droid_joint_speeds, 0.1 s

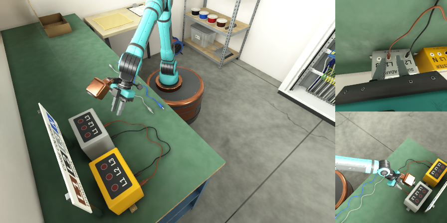R joints -60 10 93 -21 44 35, 521 680 99, 49 34 -80, -58 82 0, 28. Camera 432 1234 695, -18 -62 -77, -96 29 -1

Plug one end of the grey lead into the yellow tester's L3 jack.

[0.09, -0.22, 0.31, 0.96, -0.28, -1.64, 0.74]
